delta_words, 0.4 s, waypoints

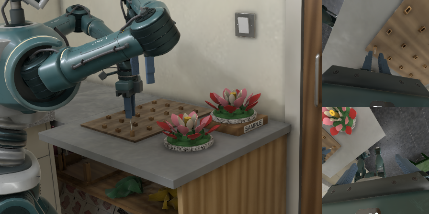R -69 324 1418, 0 100 0, 36 0 -93, 110. L -133 522 1714, -1 100 0, 33 0 95, 18. Base. Camera 1472, -2 28 96, 100 6 0

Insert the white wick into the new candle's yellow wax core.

R right 0 L left 1 down 11 near 1 tipaway 0 close 18 B500500500
